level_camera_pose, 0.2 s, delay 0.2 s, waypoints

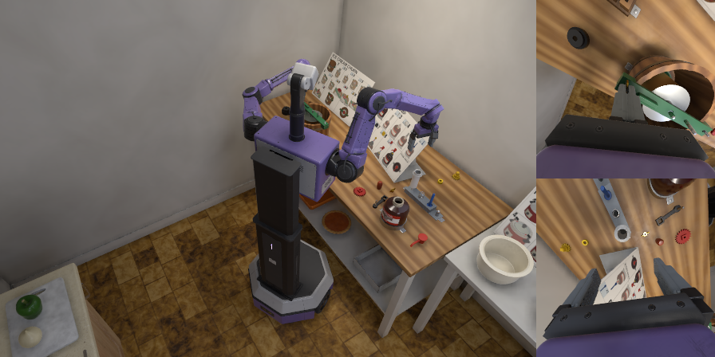R 662 1241 1358, 0 100 0, -97 0 -25, 94. L 141 1329 1894, 0 100 0, 78 0 -63, 3. Base. Camera 2335, -3 73 69, 100 4 0
R666810590500600500403500475094 L535832723500600500578500437003 B500500500

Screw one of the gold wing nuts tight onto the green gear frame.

L535832724500600500497500400000 B500500501
